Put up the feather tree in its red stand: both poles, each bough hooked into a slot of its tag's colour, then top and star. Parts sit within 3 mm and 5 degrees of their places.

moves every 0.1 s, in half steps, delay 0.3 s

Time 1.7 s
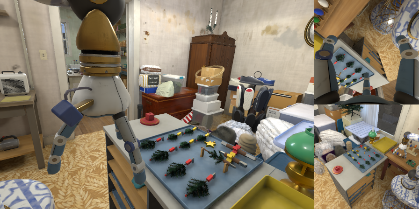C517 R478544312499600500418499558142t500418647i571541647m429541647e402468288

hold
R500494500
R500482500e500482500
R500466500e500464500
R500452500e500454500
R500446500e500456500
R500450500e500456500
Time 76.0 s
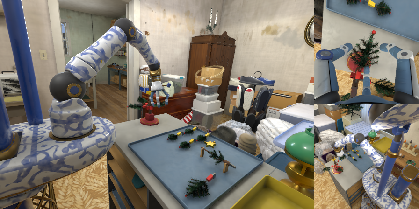C517 R507571487518597482409510460075t500453646i538522647m460523646e464473434

hold
hold
R500510500
R500520500
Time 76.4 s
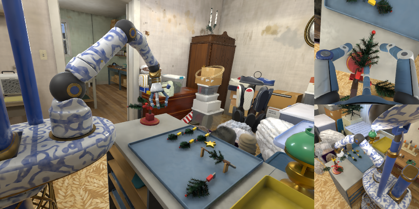C517 R507574487518597482409510460075t500453646i538522647m460523646e464474434

R500522500
R500516500t500506499i495496499m506494499
R500508500t500502500i498499500m502498500
Rt500499500i501500500m499500500
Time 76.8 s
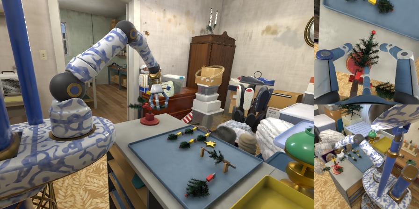C517 R507576487518597482409510460075t500453646i538522647m460523646e465475435

R500500500t500499500i501501500m499501500
Rt500498500i502501500m498501500
Rt500498500i502501500m498501500
Rt500496500i503502500m497502500
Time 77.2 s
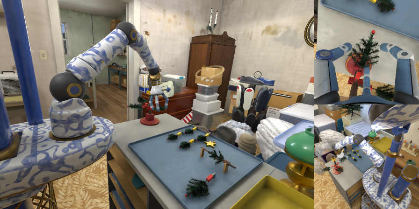C517 R507578487518597482409510460077t500452647i539522647m460523646e465476436

Rt500498500i505503500
Ri504502500m498501500
hold
hold
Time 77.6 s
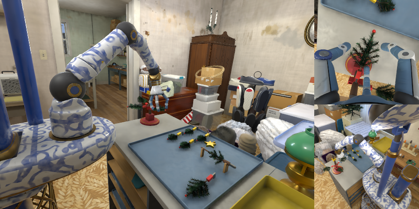C517 R507578487518597482409510460083t500449647i541524647m457525646e465476436

hold
R502488499t500496500i504503500m496502500
R500472497
R501450492
R501440484501502502500
R500444466503508505500
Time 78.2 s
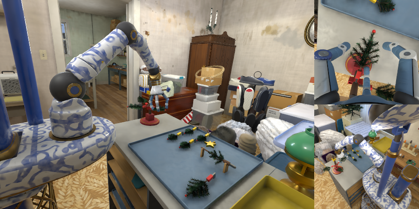C517 R507577487518597482409510460088t500448647i545526647m455526646e465476435

R497460441507514507500e487454450
R501478411511524512500e488450435
R508492387512534514500
R518508374511540512500
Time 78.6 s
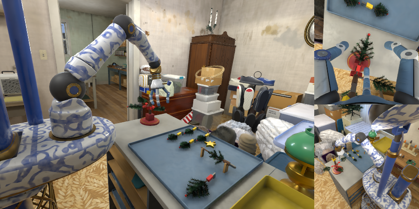C517 R507567484517597483408509462095t500444647i548528647m452527646e463469430

R527518373509542509500
R532526376505544507500
R536530378502544506500
R539532379502544506500
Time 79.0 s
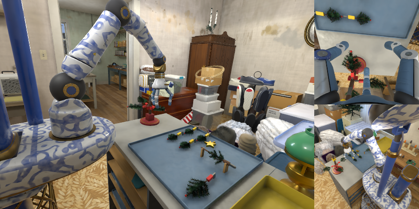C517 R508565462506599490401504484095t500444647i548528647m452527646e461460415

R542534379502544503500
R541536378501546502500
R540536381500544500500
R540536381500544500500
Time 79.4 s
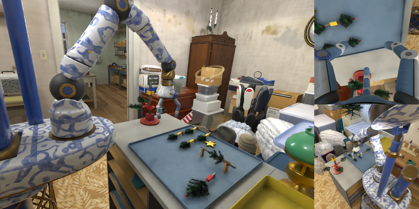C517 R515571437499600492401500516095t500444647i548528647m452527646e464458405

R539534379500544500500
R539532379499544498500
R537532380500544497500
R536530378501544494500e533524460
